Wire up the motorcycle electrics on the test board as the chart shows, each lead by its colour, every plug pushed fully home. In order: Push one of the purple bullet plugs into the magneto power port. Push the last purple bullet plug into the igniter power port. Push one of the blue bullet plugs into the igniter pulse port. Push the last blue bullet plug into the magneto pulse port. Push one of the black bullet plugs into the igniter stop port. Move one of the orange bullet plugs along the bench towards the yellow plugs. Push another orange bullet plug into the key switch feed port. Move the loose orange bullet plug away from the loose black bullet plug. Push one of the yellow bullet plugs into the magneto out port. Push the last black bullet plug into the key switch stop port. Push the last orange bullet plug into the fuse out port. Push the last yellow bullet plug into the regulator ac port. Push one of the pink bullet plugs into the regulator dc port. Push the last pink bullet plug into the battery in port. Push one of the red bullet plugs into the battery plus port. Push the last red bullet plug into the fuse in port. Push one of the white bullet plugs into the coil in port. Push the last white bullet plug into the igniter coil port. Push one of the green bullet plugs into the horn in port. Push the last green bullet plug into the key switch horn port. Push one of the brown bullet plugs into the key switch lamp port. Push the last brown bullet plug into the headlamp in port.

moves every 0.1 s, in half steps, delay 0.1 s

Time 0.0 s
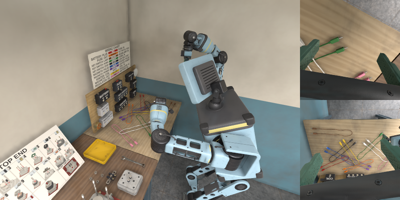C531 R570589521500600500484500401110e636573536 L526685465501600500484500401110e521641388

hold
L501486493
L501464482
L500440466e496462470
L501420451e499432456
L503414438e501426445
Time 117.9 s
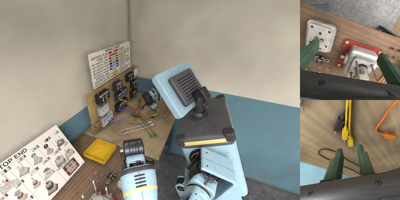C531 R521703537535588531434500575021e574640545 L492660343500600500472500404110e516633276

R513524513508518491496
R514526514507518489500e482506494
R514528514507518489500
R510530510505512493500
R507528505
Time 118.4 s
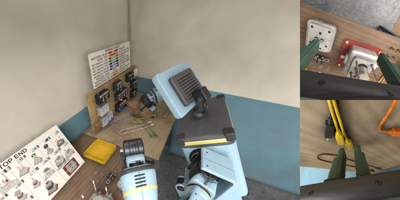C531 R524710541549582530448500585017e570642543 L492660344500600500472500404110e516633276

R504516502500502500500
hold
R500508500500500500484
hold
hold
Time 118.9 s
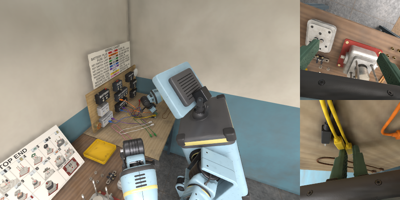C531 R525712541550581529449500586011e569643543 L492660343500600500472500404110e516633276

hold
hold
hold
hold
R497482500498498501500
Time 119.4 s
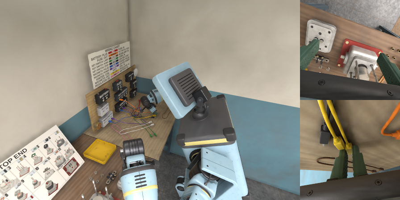C531 R525712542550581530449500586011e569644543 L492660343500600500472500404110e516633276

R496454498498496501500
R493424498498488501500e507460502
R489408493500480500500e500436497
R481398489502470499500e498422491 Le500502500
R476394489502462499500e497424487
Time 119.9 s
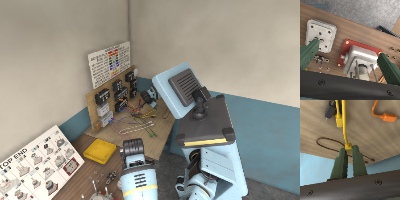C531 R523695541546582535440500580011e571635543 L492660344500600500472500404110e516634276

R474394487500458500500e499422483
R473394486500456500500e503436485
R466394483502454499500e500448484
R457404478502450499500e492454481
R441422468502444499500
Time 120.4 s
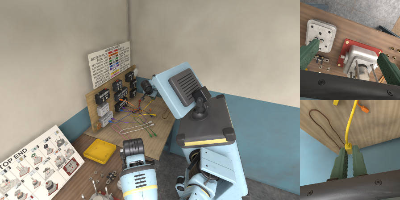C531 R515666536528582551412500548011e571617539 L492660344500600500472500404110e516634276

R426444459502440499500
R413476452502438499500
R402500445501436502500e456486471
R399512440501436502500e454492470
R399514440501438502500e455498472
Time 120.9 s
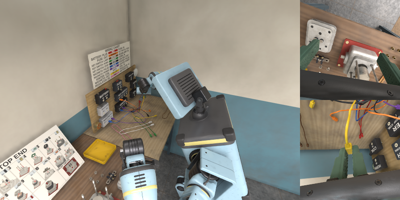C531 R492657524496580559400500492011e562609532 L492660344500600500472500404110e516634276

R397516438501438502500e456512476
R397518438501438502500
R400526439500440503500
R404538441500446503500
R412554444500454503500
